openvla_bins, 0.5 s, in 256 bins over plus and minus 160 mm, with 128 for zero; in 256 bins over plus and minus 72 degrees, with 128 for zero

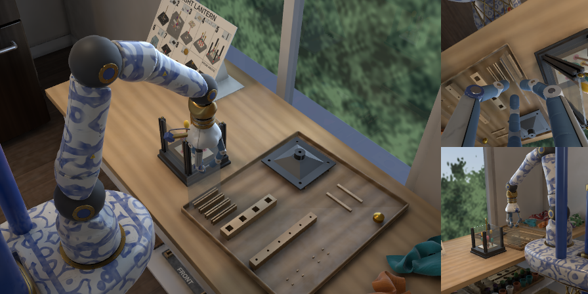R -42 46 1383, 0 73 68, 31 -65 69, 23, tips 0 -19 147, 17 10 147, -17 10 147. Base. Camera 1135, 0 -73 -68

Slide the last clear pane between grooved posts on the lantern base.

128 140 140 127 129 128 41 128 128 128 128 128 128 128 128 128 128 128 128
